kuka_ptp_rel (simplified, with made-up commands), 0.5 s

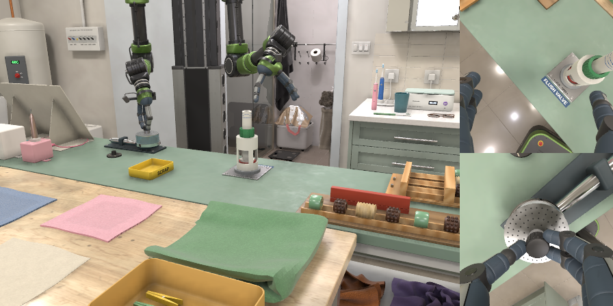R joints -18 -18 115 16 -60 155, 383 -96 103, -1 0 -100, -77 -63 1, 19, tips 0 -19 145, 12 16 146, -12 17 146. L joints 39 -2 117 45 -94 80, 486 433 239, 44 24 -87, 47 -88 0, 126, tips 0 75 145, 12 -74 147, -12 -74 147. Torso joints 812. Base. Camera 1931 543 465, -94 -18 -28, -18 98 -2

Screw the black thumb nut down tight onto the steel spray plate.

R: PTP_REL {A1 7.94, A2 7.58, A3 -6.40, A4 24.40, A5 -31.45, A6 -55.20}
R: GRIP(26.5)
R: SET_thumb({thumb_x 0.0, thumb_y -7.3, thumb_z 1.6})
R: SET_index({index_x 0.0, index_y 6.1, index_z 1.5})
R: SET_middle({middle_x 0.0, middle_y 7.1, middle_z 1.5})
L: PTP_REL {A1 -0.10, A2 0.06, A3 -0.09, A4 -0.07, A5 0.06, A6 0.05}
